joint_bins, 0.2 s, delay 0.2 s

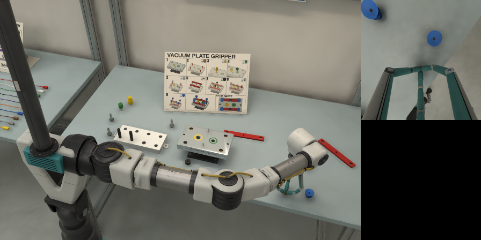R joints 93 93 -94 54 -87 86 -41, 346 -795 22, 0 0 -100, -100 -1 0, 3, tips 0 -7 197, 8 3 198, -8 4 197. Torso joints 306. Base. Camera -611 -688 1246, 69 24 -68, 31 -95 -2

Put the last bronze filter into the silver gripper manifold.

129 133 138 159 125 138 153 0 128 130 127 127 127 127 130 127 126 128 128 128 128
